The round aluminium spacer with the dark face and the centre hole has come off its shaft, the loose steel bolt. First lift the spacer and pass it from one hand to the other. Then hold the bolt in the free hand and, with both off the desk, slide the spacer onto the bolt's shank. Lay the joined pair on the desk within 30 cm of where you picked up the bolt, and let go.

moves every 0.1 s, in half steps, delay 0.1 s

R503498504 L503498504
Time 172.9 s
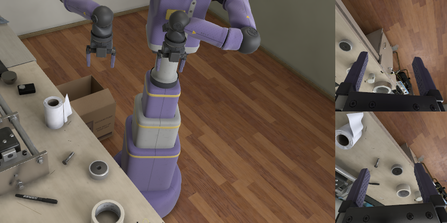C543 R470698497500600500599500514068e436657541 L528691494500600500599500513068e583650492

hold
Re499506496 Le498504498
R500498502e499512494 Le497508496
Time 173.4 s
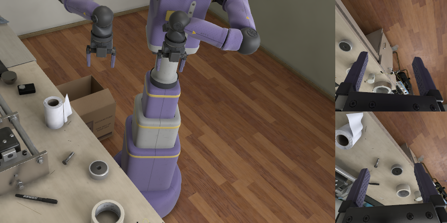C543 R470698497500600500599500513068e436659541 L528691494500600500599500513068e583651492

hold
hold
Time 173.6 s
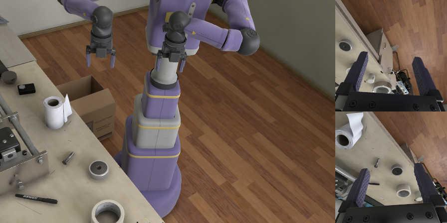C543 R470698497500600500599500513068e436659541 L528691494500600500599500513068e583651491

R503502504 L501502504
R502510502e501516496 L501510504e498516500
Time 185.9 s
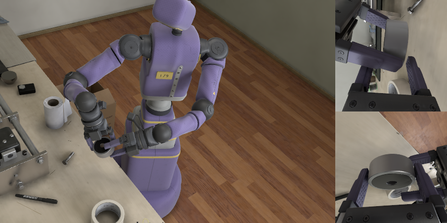C543 R481744446536592485593465504067e448723501 L484742441410538478534592519048e566729492

L503496504500500500463
hold
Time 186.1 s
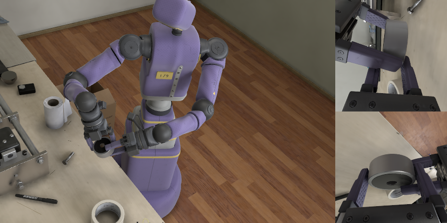C543 R481744446536592485593465504067e448723501 L484742441410538478534592519029e566729492

R503498504
hold
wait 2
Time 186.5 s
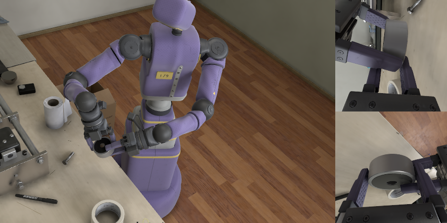C543 R482744446536592485593464504067e448723501 L485742441410538478534592519026e566729492

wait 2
R503500504500500500510
hold
R501498504
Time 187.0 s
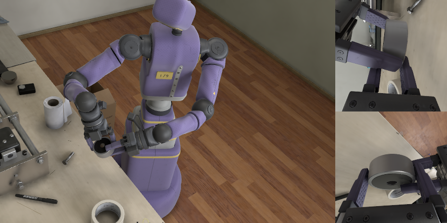C543 R482744446536592485593464504067e448723501 L485742441410538478534592519026e566729492

R499490506
R496482511e492486501
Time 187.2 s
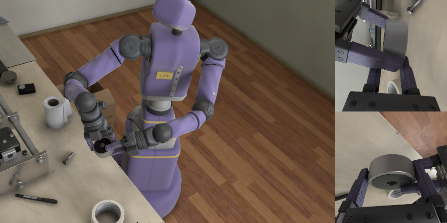C543 R482744446536592485593464504068e448723501 L485742441410538478534592519026e566729492

R491468518e481472507
R481456521500502500500e475462510
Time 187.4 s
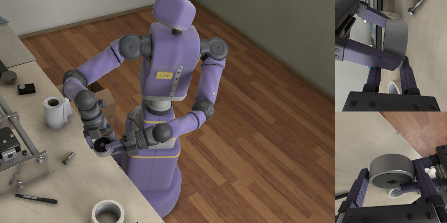C543 R481742447536592485593465504068e447722502 L484741441410537479534592519026e566729492

R467458519501504504500e477458510 L503500504504498501500
R451466512503508508500e483466509 L503498506509498503500
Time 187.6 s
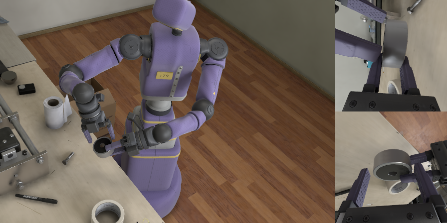C543 R478737449535592485594465503068e444718503 L485742441410538478534592520026e566729492

R436484502504514514500 L503500506517496504500
R424504491507518521465 L503500504525494504500
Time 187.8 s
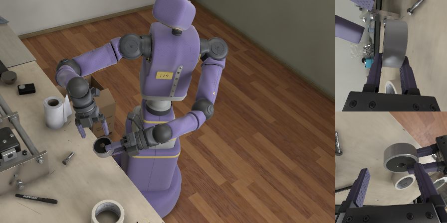C543 R471733449531594485595468499068e442713505 L485742441410538479533591524026e566729492

R427526487508520525500 L501500506531492505500
R437548487508522525500 L501502506533490505500
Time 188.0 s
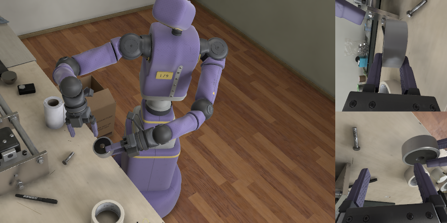C543 R465734448525596486596474493067e441711505 L485742441410539480531589532026e566729492

R452568489508524527500 L503502506533490505500
R464580491508524527500 L505500507533492507500
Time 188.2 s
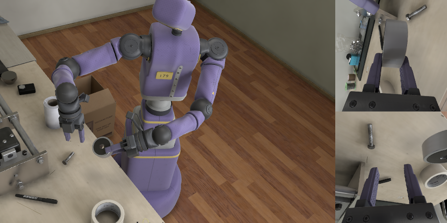C543 R456741446512599488597486482033e441712505 L484743441410540482528583548026e565728492

R475578494506522525500 L505500507531492507500
R479570495506520523500 L503502506527492504500
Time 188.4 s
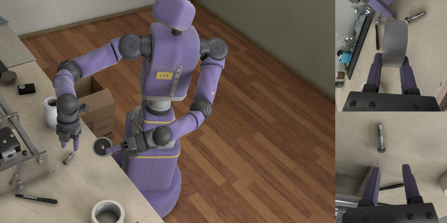C543 R452750445501600491596496473033e442714504 L485744441409540485524577559026e564728492

R486552498505516517500 L501500506521494503500
R492532499502510512500 L501498506513496504500
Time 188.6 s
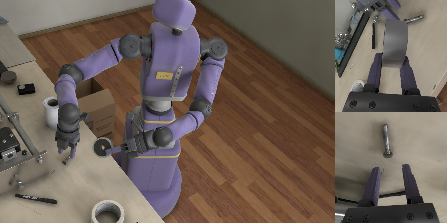C543 R450758444493600493594504466033e444717503 L485744441409540486521571567026e564728492

R496514501501504506500 L503496506507498503500
R501504504
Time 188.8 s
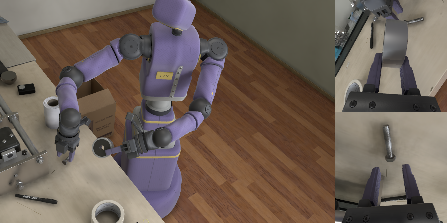C543 R449761444490599494593508463033e445718502 L484744441409540487520569570026e563728492

hold
R503498504
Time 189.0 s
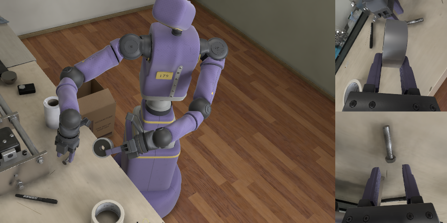C543 R449761444489599494593508464033e445719502 L485744441409540487519568571026e563728492

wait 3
L505494505
hold
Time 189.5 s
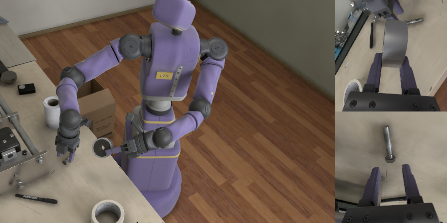C543 R449761444489599494593508464033e445719502 L485744441409540487520568570026e563728492

L503496506
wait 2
R501504504
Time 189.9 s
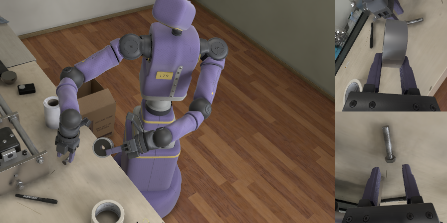C543 R449761444489599494593508464033e445719502 L485744441409540487520568570026e564728492

R500510502
R498518502
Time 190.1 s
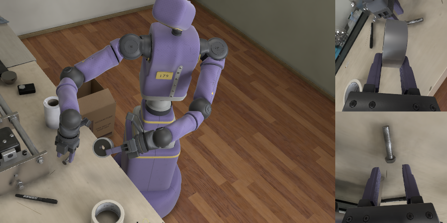C543 R449761444489599494593508464033e445719502 L485744441409540487520568570026e564728492

R498522502
R500522502
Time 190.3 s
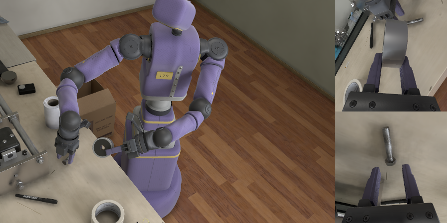C543 R448764443489599495593508464033e446720502 L485744441409540487520568570026e564728492

R500520502
R500514502
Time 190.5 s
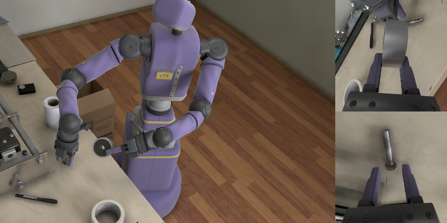C543 R448766443489599494593508464033e446721502 L485744441409540487520568570026e564728492

R500506502
hold
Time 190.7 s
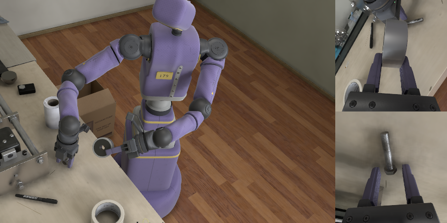C543 R448768443489599495593508464033e447721502 L485744441409540487520568570026e564728492

hold
R501498504500500500467
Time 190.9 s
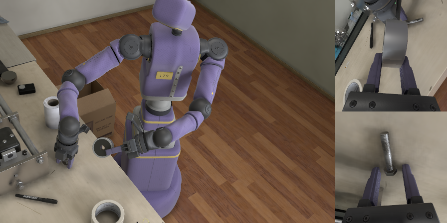C543 R448769443489599494593508464033e447721502 L485744441409540487520568570026e564728492

hold
hold
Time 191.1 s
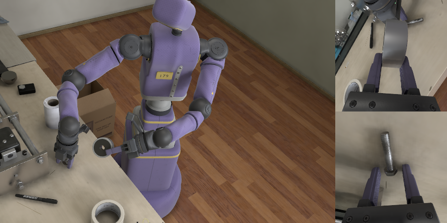C543 R448769443489599495593508464032e447721502 L485744441409540487520568570026e564728492

hold
hold
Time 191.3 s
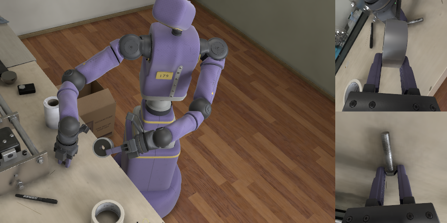C543 R448769443489599495593508464018e447721502 L485744441409540487520568570026e564728492

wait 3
R505488505 L503496510504500501500
R507478505 L502496516510498502500
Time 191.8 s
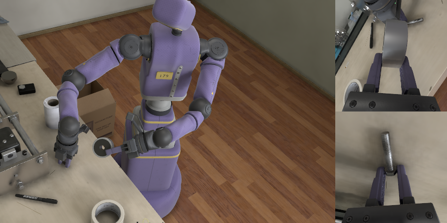C543 R448769443489599495593508464018e447721502 L485744441409540487520568570026e564728492

R509468503497498496500 L502498526517496504500
R516460500498494490500 L501498534523494505500
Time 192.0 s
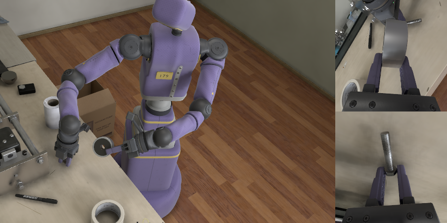C543 R448767443489599494593508464018e446721502 L485744443409540488519566573026e564729492

R526458496498488484500 L500496540529492504500e515510506
R533460493497484478500 L501498544533492505500e515510506
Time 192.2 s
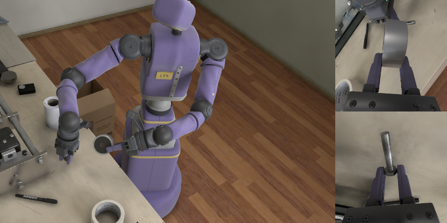C543 R450763443493600494594504466018e446719502 L485744446409539489516559579026e566731493

R537462490496482474500 L501498544533492507500
R543464491496482472500 L500496542533492507500
